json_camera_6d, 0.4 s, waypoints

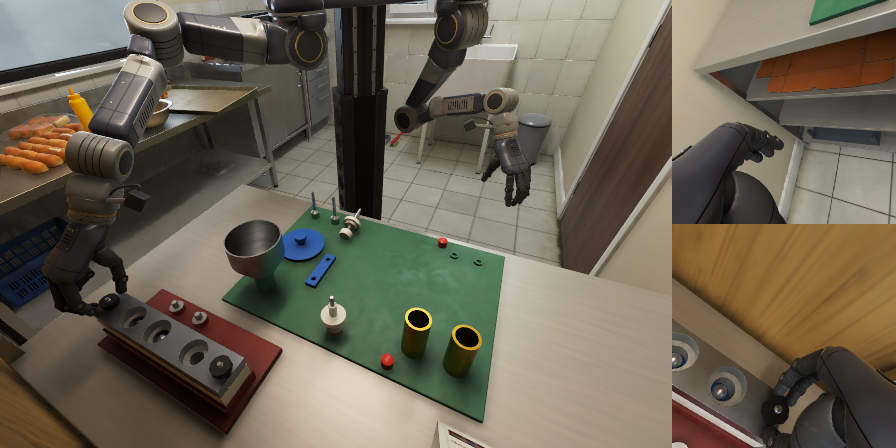R -393 126 520, 5 78 63, -45 58 -68, 30, tips 16 25 124, 24 71 125, 6 69 125, -10 42 58, -22 41 53. L 459 -98 863, 3 72 69, -26 -66 70, 96, tips 15 12 123, 21 -106 124, 4 -106 125, -13 -107 122, -28 -104 102. Base. Camera 1321, -6 -78 -63
{"right": {"position": [-0.393, 0.126, 0.520], "rotation": [0.889, 0.247, -0.385, -0.454, 0.578, -0.678], "gripper": 0.030, "thumb": [0.016, 0.025, 0.124], "index": [0.024, 0.071, 0.125], "middle": [0.006, 0.069, 0.125], "ring": [-0.010, 0.042, 0.058], "little": [-0.022, 0.041, 0.053]}, "left": {"position": [0.459, -0.098, 0.863], "rotation": [-0.965, 0.204, -0.167, -0.262, -0.661, 0.703], "gripper": 0.096, "thumb": [0.015, 0.012, 0.123], "index": [0.021, -0.106, 0.124], "middle": [0.004, -0.106, 0.125], "ring": [-0.013, -0.107, 0.122], "little": [-0.028, -0.104, 0.102]}, "base": [0.000, 0.000, 0.000]}

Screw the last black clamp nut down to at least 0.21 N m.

{"right": {"position": [-0.394, 0.125, 0.521], "rotation": [0.990, 0.043, -0.137, -0.134, 0.621, -0.773], "gripper": 0.031, "thumb": [0.015, 0.024, 0.125], "index": [0.023, 0.070, 0.125], "middle": [0.006, 0.070, 0.126], "ring": [-0.010, 0.040, 0.065], "little": [-0.022, 0.040, 0.058]}, "left": {"position": [0.459, -0.098, 0.863], "rotation": [-0.965, 0.204, -0.167, -0.262, -0.661, 0.703], "gripper": 0.096, "thumb": [0.015, 0.012, 0.123], "index": [0.021, -0.106, 0.124], "middle": [0.004, -0.106, 0.125], "ring": [-0.013, -0.107, 0.122], "little": [-0.028, -0.104, 0.102]}, "base": [0.000, 0.000, 0.000]}
